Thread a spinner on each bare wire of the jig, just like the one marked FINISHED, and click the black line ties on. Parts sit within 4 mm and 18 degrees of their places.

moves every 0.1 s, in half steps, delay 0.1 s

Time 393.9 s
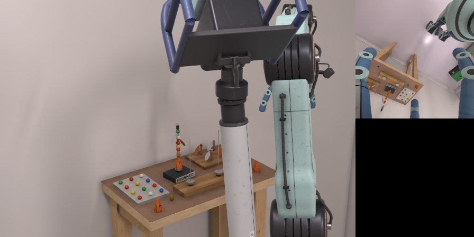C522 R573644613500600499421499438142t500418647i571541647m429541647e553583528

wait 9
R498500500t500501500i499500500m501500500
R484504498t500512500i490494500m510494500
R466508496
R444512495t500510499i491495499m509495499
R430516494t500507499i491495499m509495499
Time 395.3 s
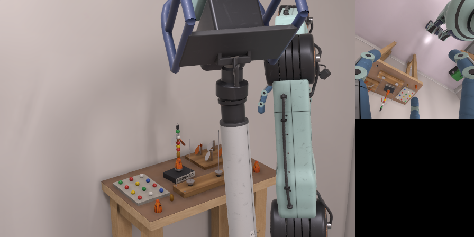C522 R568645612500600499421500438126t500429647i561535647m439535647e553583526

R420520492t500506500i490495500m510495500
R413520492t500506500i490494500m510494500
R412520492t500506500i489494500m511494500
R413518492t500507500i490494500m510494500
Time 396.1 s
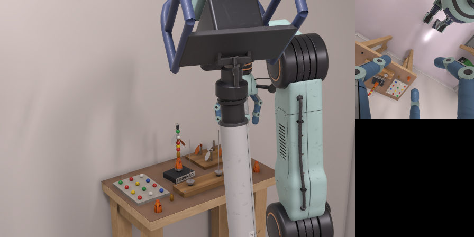C522 R534653609501600499421500438077t500447646i537522645m463522645e556583526

R484504500t500510498i490494490m510494490
R496502499500500502500t500512493i490494494m510494494
Rt500512489i491495498m509495498
Rt500512489i495497499m505497499
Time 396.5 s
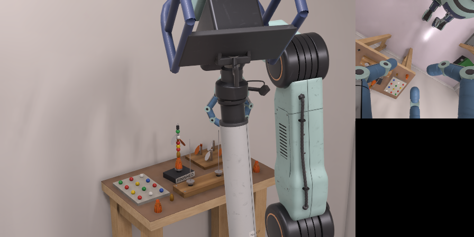C522 R531653609500600499421500438048t500461642i524514633m475514633e556583526

Rt500510493i495497500m505497500
Rt500508497i495497500m505497500
Rt500506499 B502498500
Rt500505499 B506494499
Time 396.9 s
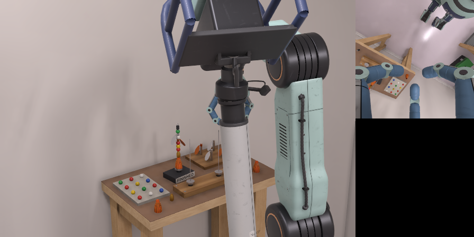C522 R531653609500600499421500438030t500473633i518510633m482510633e556583526

Rt500504500 B511489498
Rt500503499i499499499m501499499 B516483498
Rt500504498i495497497m505497497 B520478498
Rt500501499i499500499m501500499 B525474497
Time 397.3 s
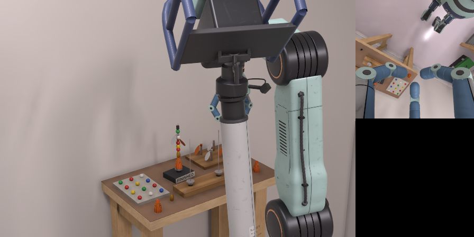C522 R533653616500600499421500439023t500478632i516509632m484509632e558583535

Rt500503499i497498498m503498498 B528471496
Rt500502501i503502501m497502501 B531468496
B534465495
B535463495
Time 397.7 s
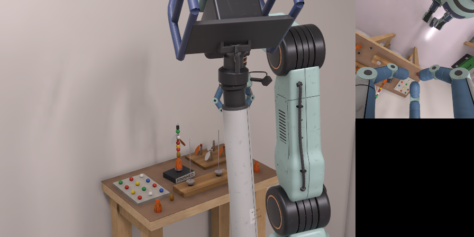C522 R536653634500600499420500440019t500481632i514508631m486508631e560583554

Ri501501501m499501501 B536462495
B535463496
B534465496
B532467496
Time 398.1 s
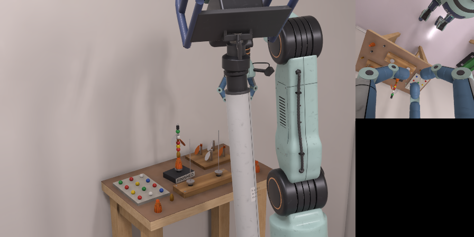C522 R541653657500600499419499441022t500481632i516510632m484510632e564583576

R498498498 B530469496
B526473496
B522476497
B518481497
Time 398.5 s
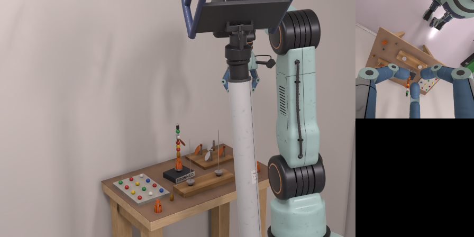C522 R545653675500600499419499442022t500481632i516510632m484510632e567583593

B513486498
B508491499
B504496500
hold
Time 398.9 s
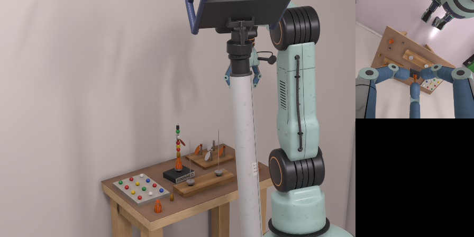C522 R547653683500600499418499442022t500481632i516510632m484510632e568583599

hold
hold
hold
hold
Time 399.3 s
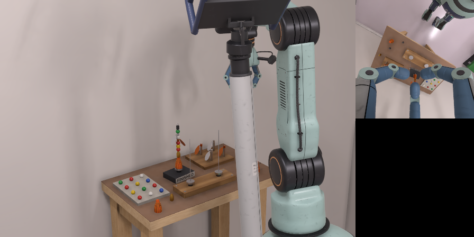C522 R547653682500600499418500442022t500481632i516510632m484510632e568583598

hold
hold
R485508491t500495500i504502500m496502500
R468518484
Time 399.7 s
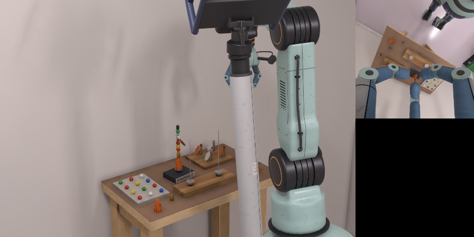C522 R546654682500600499418500442023t500480632i517510632m483510632e568583598

R452534475500498500500i504502500m496502500
R440550471
R433560466
R429566465500498502500
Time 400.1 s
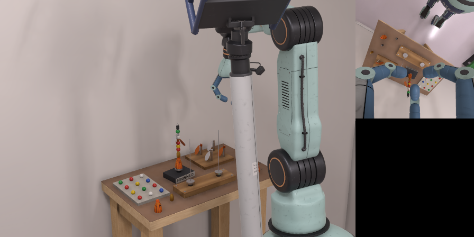C522 R534663676501600499419500441032t500476632i521512632m479512632e569583599

R428570463
R429572463500498502500
R429570465500496502500
R429570465
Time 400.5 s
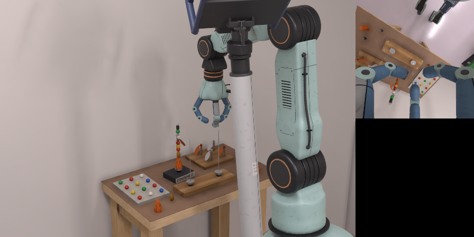C522 R518679668501600499420500439032t500476632i521512633m479512633e567583604

R429570465
R431572465500498502500
R429574465
R431572465500498502500
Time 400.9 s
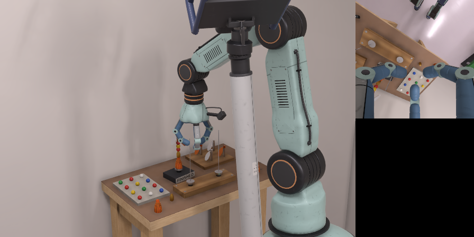C522 R503694660501600500421500438032t500476632i521512633m479512633e559585612

R431574465
R431576467500498502500
R431576467
R435572468500498502500
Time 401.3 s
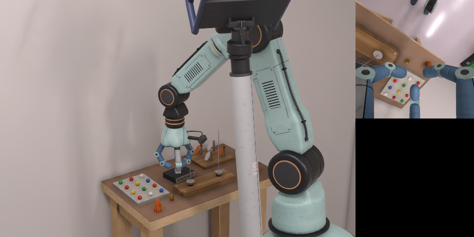C522 R489710652501600500422500437032t500476632i521512633m479512633e545590619

R442566471
R453556477500498500500
R466544484
R479532490500498502500
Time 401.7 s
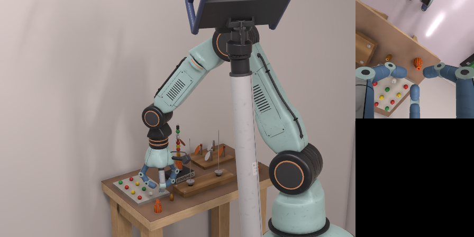C522 R478723647502600500423501436032t500476632i521512633m479512633e532597622

R491516494
hold
R500500500
hold
